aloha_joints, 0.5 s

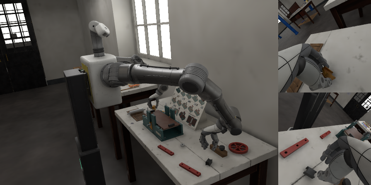R joints 70 73 -123 76 -24 60 36, 480 -440 104, 0 0 -100, -46 89 0, 27, tips 15 29 134, 25 72 135, 6 72 135, -11 72 131. L joints 72 45 -120 52 -75 78 -22, 573 431 37, 0 0 -100, 76 -65 0, 25, tips 15 -29 135, 25 -71 136, 6 -71 136, -11 -71 132. Torso joints 852. Base. Camera -210 -1280 794, 34 89 -31, 92 -39 -11
[1.252, 0.787, -2.099, 0.912, -1.308, 1.358, -0.386, 0.24, 0.015, -0.029, 0.135, 0.025, -0.071, 0.136, 0.006, -0.071, 0.136, -0.011, -0.071, 0.132, 1.216, 1.281, -2.154, 1.326, -0.413, 1.040, 0.630, 0.26, 0.015, 0.029, 0.134, 0.025, 0.072, 0.135, 0.006, 0.072, 0.135, -0.011, 0.072, 0.131, 0.852, 0.000, 0.000, 0.000]

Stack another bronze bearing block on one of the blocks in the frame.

[1.243, 0.778, -2.098, 0.899, -1.310, 1.352, -0.387, 0.02, 0.017, -0.053, 0.127, 0.023, -0.055, 0.131, 0.006, -0.061, 0.133, -0.011, -0.062, 0.130, 1.216, 1.280, -2.154, 1.324, -0.412, 1.041, 0.630, 0.27, 0.015, 0.028, 0.134, 0.025, 0.073, 0.136, 0.005, 0.072, 0.135, -0.011, 0.072, 0.131, 0.852, 0.000, 0.000, 0.000]
